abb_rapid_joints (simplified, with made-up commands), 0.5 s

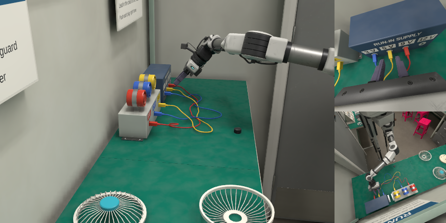R joints 18 100 107 70 117 68 -83, 775 -531 882, 64 -17 -75, -26 -97 0, 30. Torso joints 584. Base. Camera 973 953 1365, -9 -92 -39, -99 10 0
MoveAbsJ [18.4,100.0,107.2,69.9,116.7,67.8,-83.0], v10, fine, tool0;
g_MoveTo 29.7;
Set_torso [584.5];
Set_base [0.0,0.0,0.0];

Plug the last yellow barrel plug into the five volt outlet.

MoveAbsJ [14.6,108.7,102.9,84.8,111.8,76.3,-89.7], v200, fine, tool0;
Set_base [0.1,0.0,0.0];
